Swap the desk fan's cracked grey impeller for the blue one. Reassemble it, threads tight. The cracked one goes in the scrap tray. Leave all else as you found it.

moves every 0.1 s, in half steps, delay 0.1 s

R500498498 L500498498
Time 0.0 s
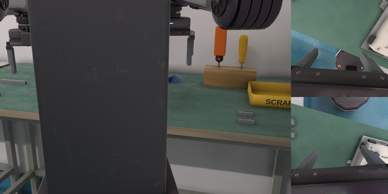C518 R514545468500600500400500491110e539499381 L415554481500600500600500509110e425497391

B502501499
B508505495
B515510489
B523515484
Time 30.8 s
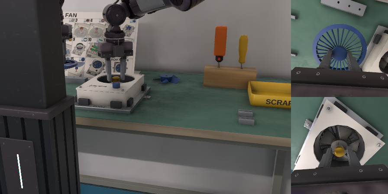C518 R473568513500600500593500536037e525494458 L420556526500600500600500493037e380495445

R498498498500608500500
R498498498500608500500
R500500498500608498500
R502500498500608498500
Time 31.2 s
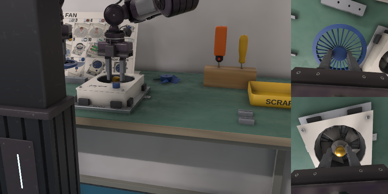C518 R473568513499600499590500456037e517497449 L420555526500600500600500493037e380495445

R500498498502606500500
R500498498502606500500
R500498498500608498500
R500500498500608500500
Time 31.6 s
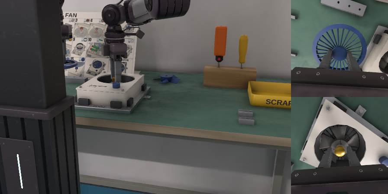C518 R473568513499600500538500407037e511499439 L420556526500600500600500493037e380495445

R500500498500606500500
R502498500500606498500
R500498500502608498500
R500500498502608500500
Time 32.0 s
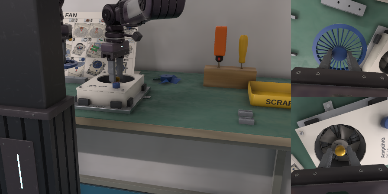C518 R473568513500600499448499415037e507499433 L420556526500600500600500493037e380495445

R500500498502606500500
R500498498500606500500
R500498498500608500500
R500498498500608498500
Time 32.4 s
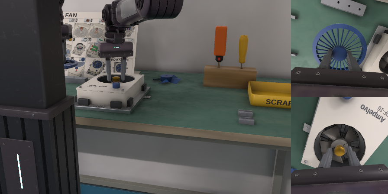C518 R473568513499600500402499481037e506499430 L420555526500600500600500493037e381495445

R500500498500606498500
R500500500500606500500
R500498498502608500500
R500498498502608500500
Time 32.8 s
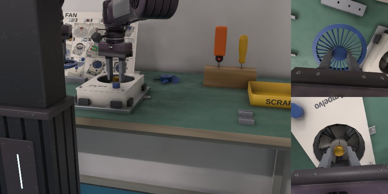C518 R473568513500600500420500560037e503499430 L420556526500600500600500493037e381495445

R500500498500606500500
R502500498500606498500
R502498500500608498500
R500498500500608500500
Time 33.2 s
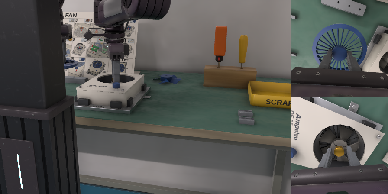C518 R473568513500600500480500598037e499499432 L420555526500600500600500493037e380495445

R500500498500606500500
R500500496500598500500
R500498496500562498500
R500498498500520498500
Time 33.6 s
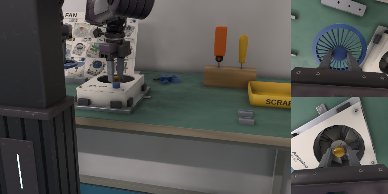C518 R473568513500600500562500579037e490498434 L420556527500600500600500493037e380495445

hold
R502500498500498500463
hold
hold
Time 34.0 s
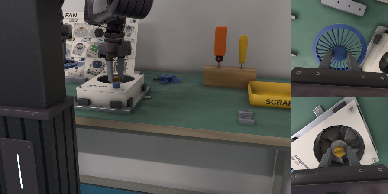C518 R473568513500600500565500576037e490498435 L420556526500600500600500493037e381495445

hold
hold
hold
R502498498500492500500
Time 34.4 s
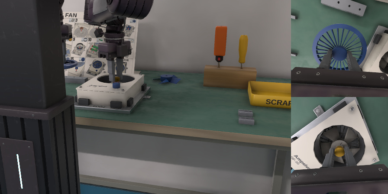C518 R473568513500600499564500577025e490498435 L420556526500600500600500493037e381495445

R500498500500454500500
R500498500500414502500
R502498498500396502500
R502498498500392500500
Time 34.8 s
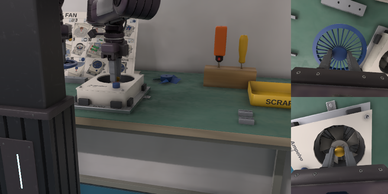C518 R473568513500600500525500597025e494499434 L420555526500600500600500493037e381495445

R502498498500390500500
R502498498500390500500
R502498500500392500500
R502498500500392500500
